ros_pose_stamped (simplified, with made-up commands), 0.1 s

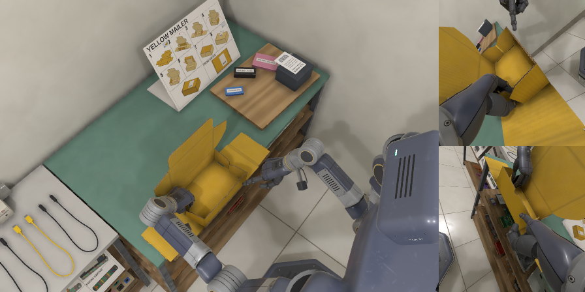R 376 -155 829, -7 -5 -100, 82 57 -9, 0, tips 37 83 86, 27 144 96, 5 29 79, -8 25 77, -17 29 84. L 569 102 797, 9 -2 -100, -3 100 -2, 0, tips 16 -46 122, 21 -60 124, 4 -60 125, -12 -60 121, -28 -60 109. Base. Camera 148 424 2039, 33 -41 -85, -78 -63 0
right_pose: {position: {x: 0.3758, y: -0.1551, z: 0.8293}, orientation: {x: -0.463, y: -0.885, z: 0.038, w: 0.020}}
right_gripper: {position: 0.0000}
right_thumb: {thumb_x: 0.0371, thumb_y: 0.0834, thumb_z: 0.0855}
right_index: {index_x: 0.0269, index_y: 0.1440, index_z: 0.0963}
right_middle: {middle_x: 0.0055, middle_y: 0.0290, middle_z: 0.0786}
right_ring: {ring_x: -0.0076, ring_y: 0.0251, ring_z: 0.0769}
right_little: {little_x: -0.0167, little_y: 0.0285, little_z: 0.0842}
left_pose: {position: {x: 0.5685, y: 0.1017, z: 0.7967}, orientation: {x: -0.015, y: 0.999, z: -0.009, w: 0.045}}
left_gripper: {position: 0.0000}
left_thumb: {thumb_x: 0.0160, thumb_y: -0.0464, thumb_z: 0.1221}
left_index: {index_x: 0.0212, index_y: -0.0602, index_z: 0.1239}
left_middle: {middle_x: 0.0043, middle_y: -0.0600, middle_z: 0.1246}
left_ring: {ring_x: -0.0120, ring_y: -0.0596, ring_z: 0.1213}
left_little: {little_x: -0.0277, little_y: -0.0604, little_z: 0.1090}
base: {forward: 0.0000, left: 0.0000, turn_left: 0.000}

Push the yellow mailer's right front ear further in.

right_pose: {position: {x: 0.3652, y: -0.1695, z: 0.8189}, orientation: {x: -0.471, y: -0.882, z: 0.030, w: 0.017}}
right_thumb: {thumb_x: 0.0370, thumb_y: 0.0833, thumb_z: 0.0856}
right_index: {index_x: 0.0269, index_y: 0.1437, index_z: 0.0969}
right_middle: {middle_x: 0.0055, middle_y: 0.0310, middle_z: 0.0756}
right_ring: {ring_x: -0.0086, ring_y: 0.0261, ring_z: 0.0729}
right_little: {little_x: -0.0118, little_y: 0.0287, little_z: 0.0811}
left_pose: {position: {x: 0.5689, y: 0.1035, z: 0.7865}, orientation: {x: -0.015, y: 0.999, z: -0.003, w: 0.045}}
left_thumb: {thumb_x: 0.0165, thumb_y: -0.0546, thumb_z: 0.1190}
left_index: {index_x: 0.0208, index_y: -0.0563, index_z: 0.1233}
left_middle: {middle_x: 0.0043, middle_y: -0.0581, middle_z: 0.1240}
left_ring: {ring_x: -0.0128, ring_y: -0.0588, ring_z: 0.1207}
left_little: {little_x: -0.0270, little_y: -0.0612, little_z: 0.1089}
